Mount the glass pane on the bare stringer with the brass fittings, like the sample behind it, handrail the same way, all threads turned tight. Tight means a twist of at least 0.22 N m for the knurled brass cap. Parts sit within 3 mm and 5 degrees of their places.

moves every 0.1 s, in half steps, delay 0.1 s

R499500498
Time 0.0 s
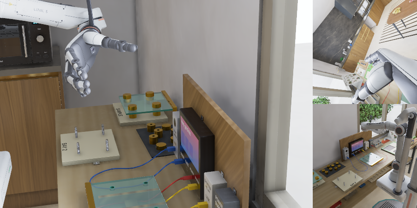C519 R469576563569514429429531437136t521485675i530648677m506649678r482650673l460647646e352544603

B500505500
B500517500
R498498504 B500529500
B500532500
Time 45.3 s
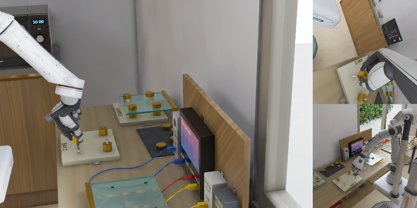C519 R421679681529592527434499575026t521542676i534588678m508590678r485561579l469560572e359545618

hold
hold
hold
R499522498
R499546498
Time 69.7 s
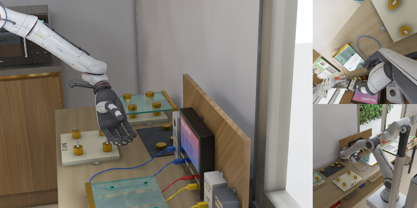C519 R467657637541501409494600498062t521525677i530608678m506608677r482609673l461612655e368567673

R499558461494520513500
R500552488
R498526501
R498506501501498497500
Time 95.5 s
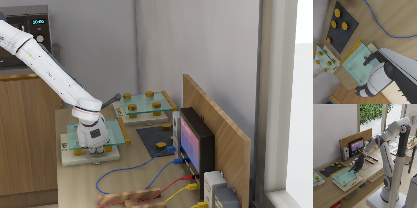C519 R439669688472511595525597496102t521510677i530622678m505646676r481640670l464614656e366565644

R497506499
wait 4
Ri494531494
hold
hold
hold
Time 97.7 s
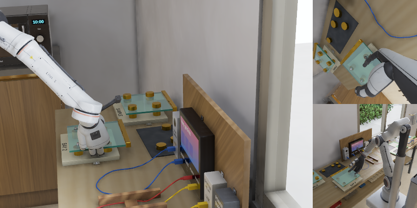C519 R439670688472510596525597498102t521510677i530610678m505658675r481653668l450613656e367566643

Rm500507500r502504500l498496499
Rm500503501r501497503
Rm499500502r499496504l498497500
Rm499498502r498494504
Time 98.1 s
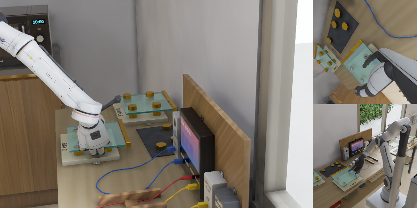C519 R439670687472510596526597498102t521510677i530608678m506660676r482656669l448609654e367566643

Rm499497501r497492504
R497500502500500500500m499497500r498490503l499500499
Rm499500498r499491502l499500499
Rm499503497r501496500l499500499
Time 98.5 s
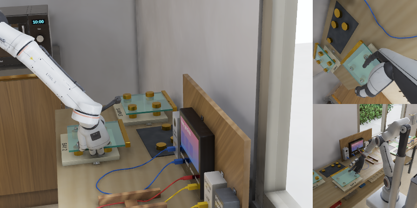C519 R439670687472510596526597498101t521510677i530608678m505656676r479650671l448605654e367566643

R496498498m500504497r503499499
R500498481m501506497r504503497
R506498461m502508498r505505497l498500499
R509500447m501508499r504507497l498499499
R509500443m500506500r499502500
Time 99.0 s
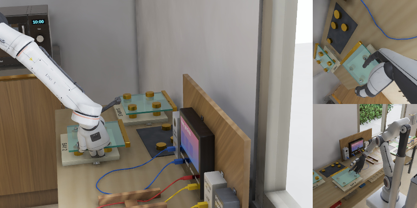C519 R440670682472509596526597498102t521510677i530608678m507659675r484654668l446605653e368567640

R509500443m498504500r497499502
R509496443m496503500r497497502
R510470451m498498501r499498502
R507446462m500496501
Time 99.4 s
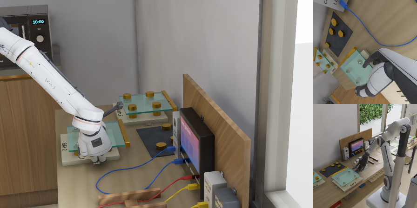C519 R443669670472509596526597498104t521510677i530608678m504663675r481654670l445604652e368570635

R504438476r500500501
R500450488m501498501
R498472497r500501501
Rm501500501
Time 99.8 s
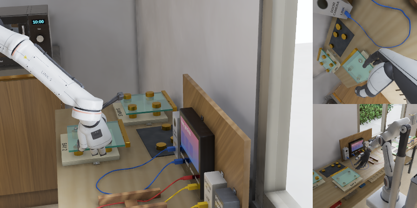C519 R444658666473510596526597497102t521510677i530608678m505659676r481654671l445604652e365567635

hold
R498498501
hold
hold
R498498501
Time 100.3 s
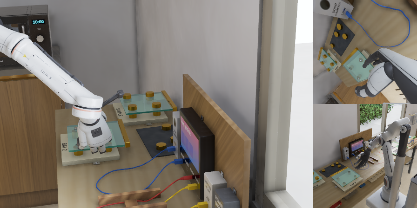C519 R444658666472510596526597498102t521510677i530608678m506659677r481655671l445604652e365567635

R498498504
hold
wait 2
Rt500499500i500502501l498499500
Rt500494501i501512503m501498500r500488502l498497500
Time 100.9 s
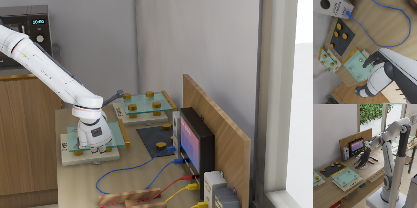C519 R444658666472509596526597498102t521510677i530609678m506659677r481655671l445604652e365567635

Rt500485500i502523502m502495500r501446496l507481495
Rt500480500i504533499m503492501r503409460l521458473
Rt500481498i503523498m502492501r504423431l524457450
Ri502512498r503461431l521475445
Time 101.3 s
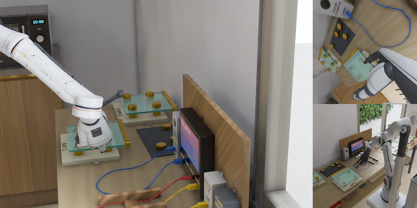C519 R444658666472509596526597498136t521489677i533643679m509651678r484564634l467564625e365567635

Ri501506498l505490464
Ri500504499l501498486
Rr500500497l500500497
R499494503500504500500t500509501i500495500m500494500r500501498l499501494
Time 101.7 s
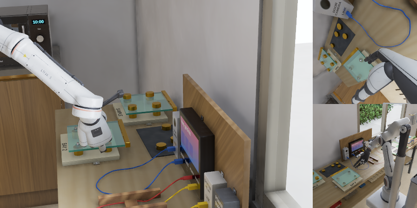C519 R444658666472510596526597498136t521485675i534648677m509649678r486557595l470555590e365567635

R502488511501508502500t500515501i500488501m500489500
R507478526503518505500t500514501i500487501m500488500r500500499
R513468544505530511500t500512500i500489500m500488500
R523460559505540516500t500512500i500489500m500488500
